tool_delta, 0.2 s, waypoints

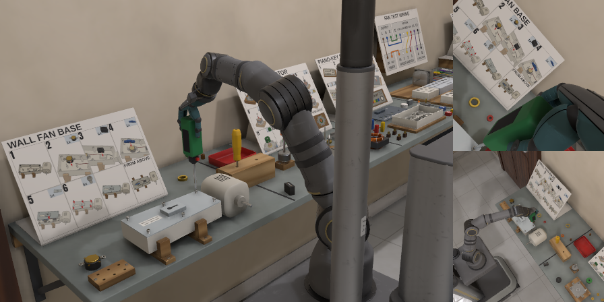R -118 440 1290, 1 100 -2, -68 2 73, 36, tips 12 14 104, 18 63 105, 3 63 106. Base. Camera 703, -2 36 93, 100 5 0

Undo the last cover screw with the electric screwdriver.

R500500485499500500485t504533489i499479494m501489497 B500500500
